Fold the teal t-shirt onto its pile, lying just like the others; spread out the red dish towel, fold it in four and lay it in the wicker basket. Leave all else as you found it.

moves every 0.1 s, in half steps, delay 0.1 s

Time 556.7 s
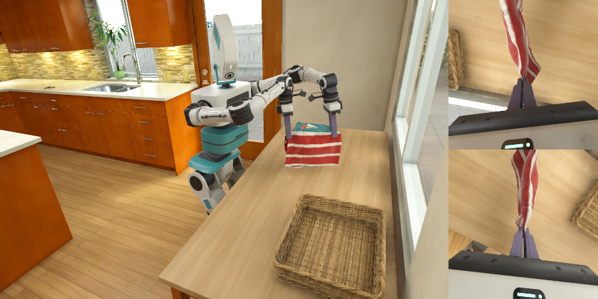C524 R571632564510599495492495400004e512581517 L626632561516599494507505600004e598570638

R490484469494476501500 L488484518496476502500
R490486469496476499500 L489486517496476502500
R491488470496474499500 L485488514496474502500
R491488470496474499500 L485488512496474502500
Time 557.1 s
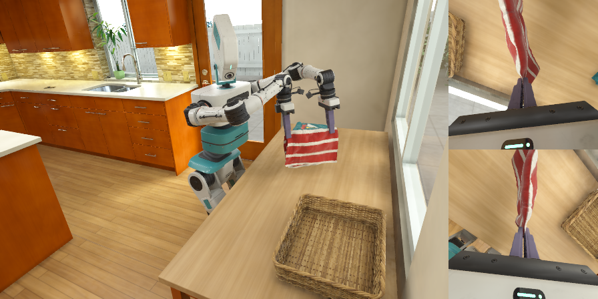C524 R569629557511599493512492401004e508580513 L623629565516599494488508599004e598567643

R491488470496476499500 L485488512497474501500
R491490470495476497500 L483490510496474499500
R494492469495474497500 L482490509494476498500
R496490471495474497500 L482490509494476498500
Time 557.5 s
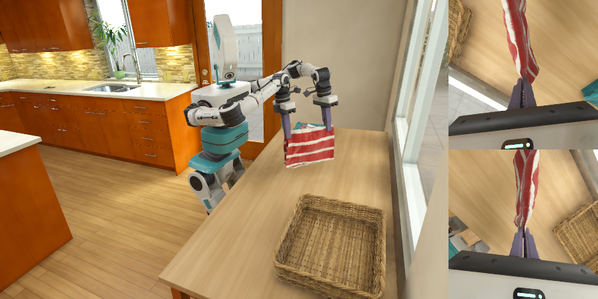C524 R567626551514599492530488405004e503580509 L620626567517598494469511594004e598564646

R499490470495476497500 L482492509494476498500
R500492468496476495500 L479492510496476499500
R500492468496474495500 L479492510496474499500
R501492470495474497500 L477492509495474497500
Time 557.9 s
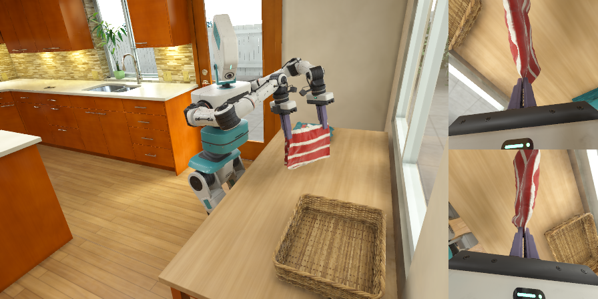C524 R567624544518598492547484413004e498581505 L615624569520598492452516586004e598562649

R503494471495476497500 L477492509495476497500e490480510
R504494469496476495500 L474494509494476498500e490480508
R505494467495476494500 L473494508496476499500
R507496468495474494500 L474496506496476499500
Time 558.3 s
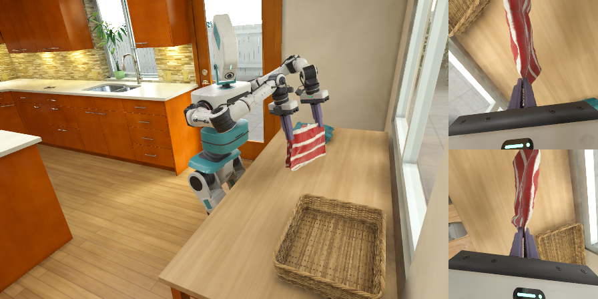C524 R568623537523597493562480424004e493582503 L610623571523597492437521575004e596558651

R507496471495476497500 L475498505494476498500
R506496473497480498500 L477498506495480497500
R505498479498484496500 L481498504497484498500
R503500485498488496500 L486498503497488501500
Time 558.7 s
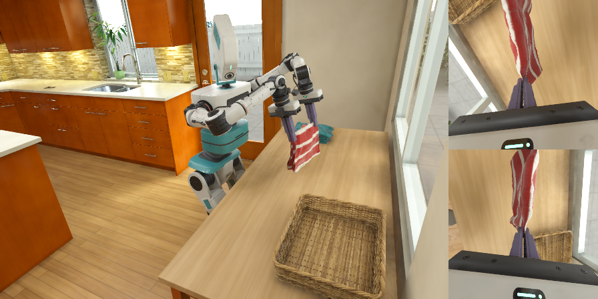C524 R569622531527596495574476437004e490584501 L605622572526596493426525562004e595555652

R502500489 L492500502499492502500
R502500497500498500500
hold
hold
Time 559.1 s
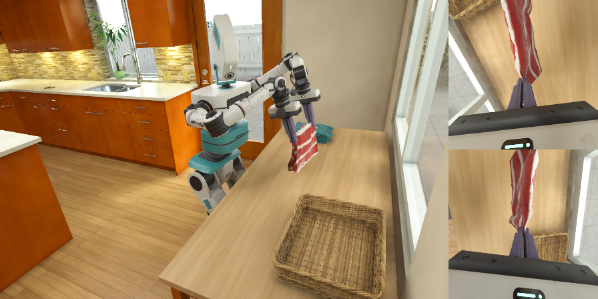C524 R570622529529596496577474442004e488585500 L602622573526596493422525557004e594554652

hold
hold
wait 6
B499500498
B498500492
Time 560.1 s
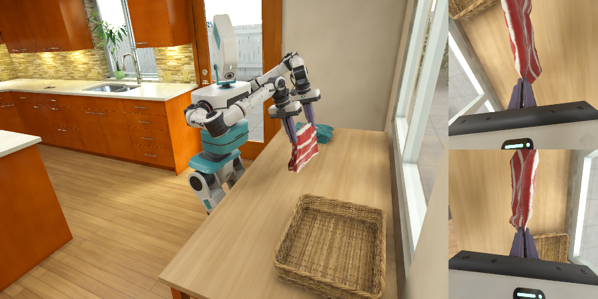C524 R570622529529596496577474442004e488585500 L602622573526596493422525558004e594554652

B497500484
B495500476
R497500498 B494500468
L498498499 B493500461
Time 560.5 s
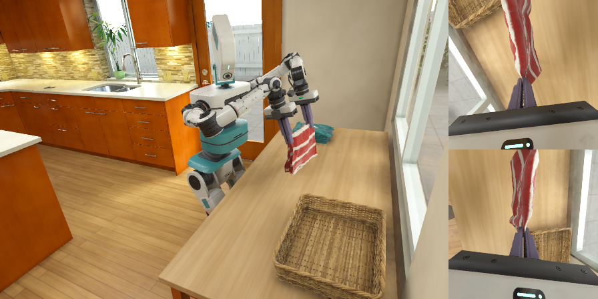C524 R563622525528596494574474437004e482585501 L598622567525596492425525562004e594554648

B491501455
B490501449
L499500502 B489501443
R498498499 B488500437
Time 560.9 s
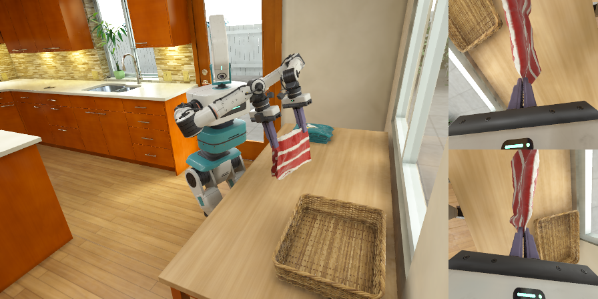C524 R544622518527596490564474427004e462585504 L585622554524596488435525572004e593554635

Re499490502 B487500432
B486501428
B486501425
L500500500 B485501422
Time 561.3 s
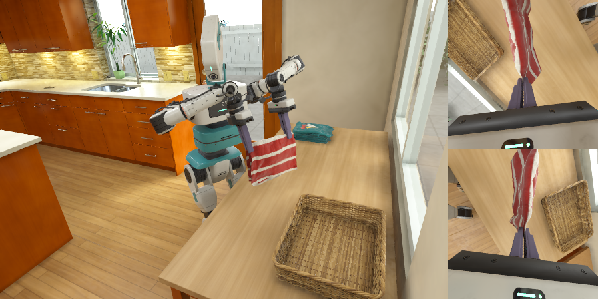C524 R516622511525596485547474416004e433584516 L563622538521596483452525584004e588554617

R498500499 B485501420
B484501418
B484501418
B484502418
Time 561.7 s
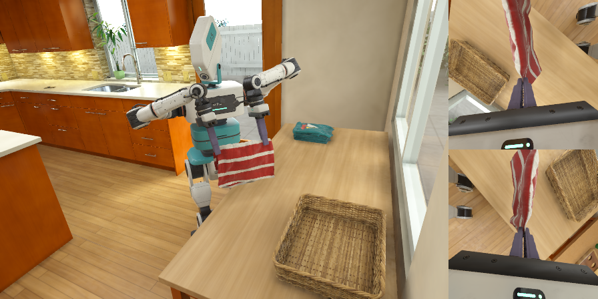C524 R481622512520596479525474407004e402584536 L534622526516596479473525593004e578554596

B484502418
B485501419
B485501421
B486501424
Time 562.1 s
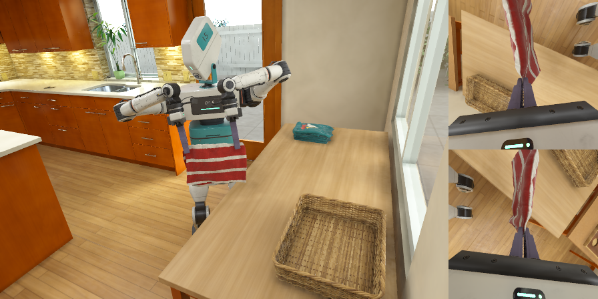C524 R448622521514596475501474403004e378584564 L503622522511596475497525597004e563554579

B486501428
B487501432
B488501437
B489500442
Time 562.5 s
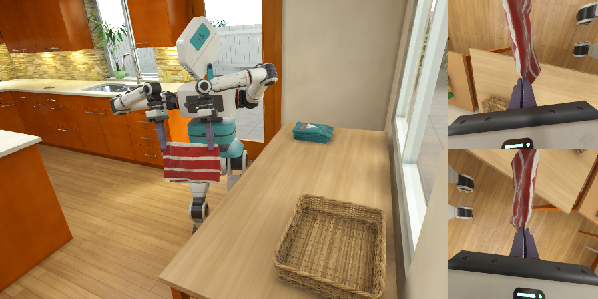C524 R422622535509596472481474405004e362584594 L476622524505596474518525595004e546554567

B490500447
B491500454
R503500499 L503500499 B492501461
B494500468
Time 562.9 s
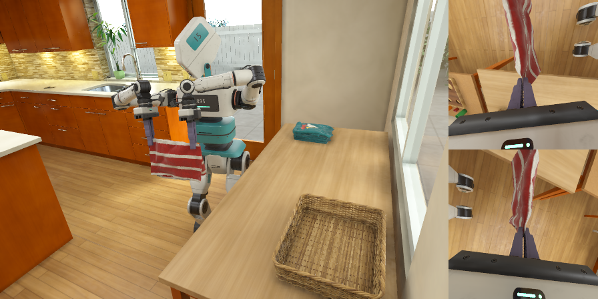C524 R406622549504596471466474409004e355584617 L457622530501596473533525591004e532554561

B495500474
B497500482
R501500498 L503498499 B498500490
B501500497
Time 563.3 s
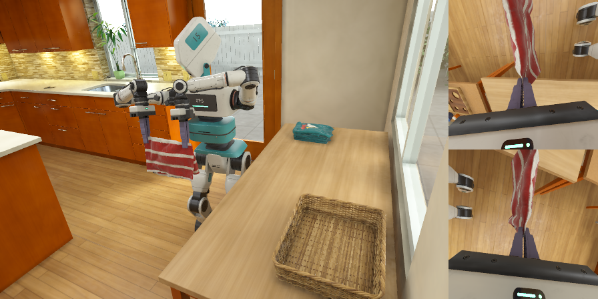C524 R399622556502596471460474412004e353584629 L449622533499596473539525589004e525554559

L501500498 B506500500
B514500501
B522500500
B530500500
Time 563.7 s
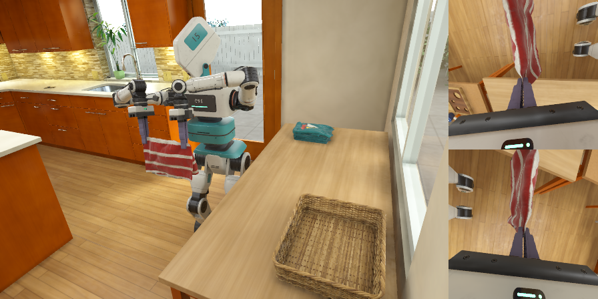C524 R398622552502596471460474412004e352584627 L448622530499596473539525588004e524554556

B537500500
B544500500
B550500500
B556500500
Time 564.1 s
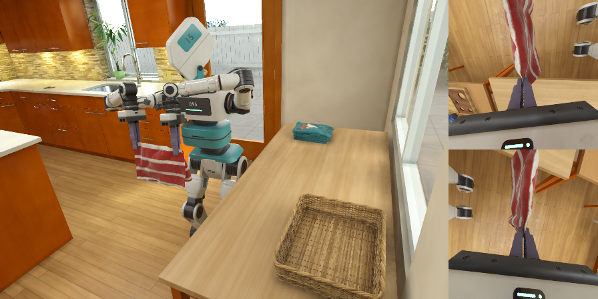C524 R391622536502596471460474412004e346584613 L441622514499596473539525588004e517554542

B561500500
B564500500
B567500500
B569500500
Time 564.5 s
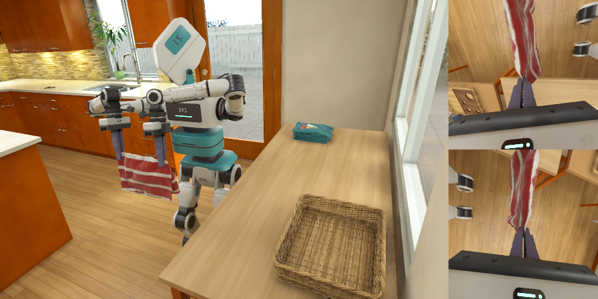C524 R380622512502596471460474412004e335584589 L429622489499596473539525589004e506554518

B570500500
B571500500
B570500500
B568500500
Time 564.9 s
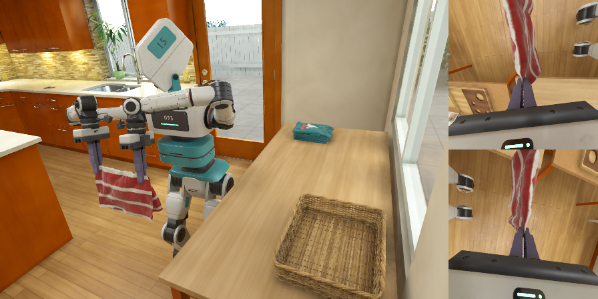C524 R367622483502596471460474412004e322584561 L417622461499596473539525589004e494554490

B565500500
B561500500
B556500500
B551500500
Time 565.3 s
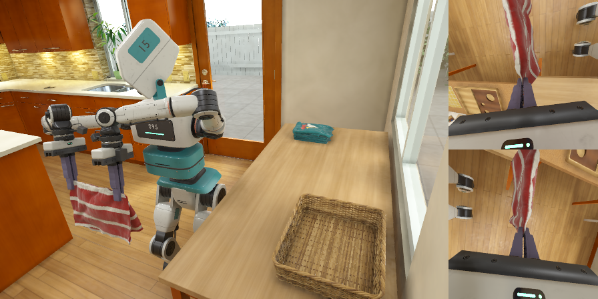C524 R355622458502596471460474412004e310584534 L405622435499596473539525589004e482554464

B546500500
B539500500
B532500500
B524500500
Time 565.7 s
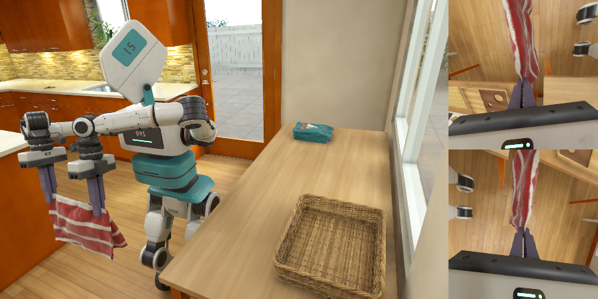C524 R347622440502596471460475412004e302584516 L397622418499596473539525589004e473554445

B516500500
B508500500
hold
hold
